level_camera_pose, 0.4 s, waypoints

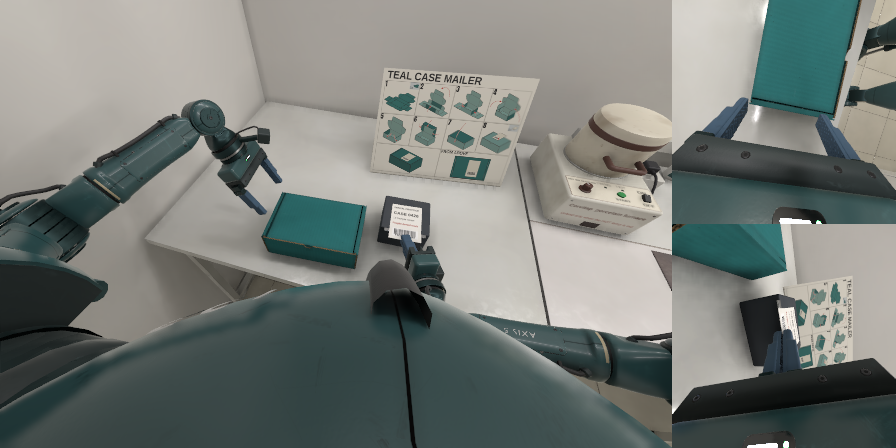R 164 497 311, -5 25 97, -1 -97 25, 1. L -165 453 422, 42 91 -9, -22 1 -97, 95. Base. Head 11 54. Camera 1339, 0 81 59, 100 0 0
R541624328495525597499403525001 L459613356542591491478501403095 B500500500 E500500

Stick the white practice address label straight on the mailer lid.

R540614326494527596499404527000 L459614356541591491478501403095
